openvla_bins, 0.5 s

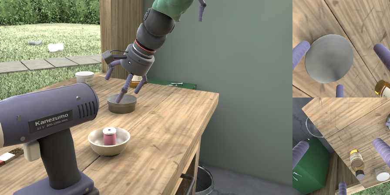R 119 -249 845, -2 94 33, -40 29 -87, 102. L -80 -19 785, -47 72 51, -74 -63 23, 102. Camera 1098, 3 -94 -33

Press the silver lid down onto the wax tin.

128 128 128 128 128 128 255 129 124 126 128 128 128 155
